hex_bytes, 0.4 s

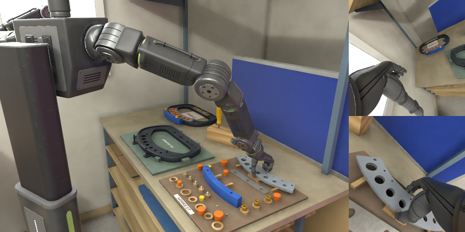R 329 577 940, 0 100 0, 89 0 46, 51, tips 13 9 105, 20 71 106, 6 72 105, -8 34 52, -18 33 47. L -522 119 1419, 0 100 0, -54 1 -84, 81, tips 13 10 103, 18 -89 104, 3 -90 105, -11 -90 102, -24 -88 86. Base. Camera 609, -1 33 94, 100 2 0

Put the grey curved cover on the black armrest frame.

80C7F97608008008008E98008008008008008008008008008017FE7EE7FA80E7E4800800800800800800000800800800800800800800800800800800800800800800800800800
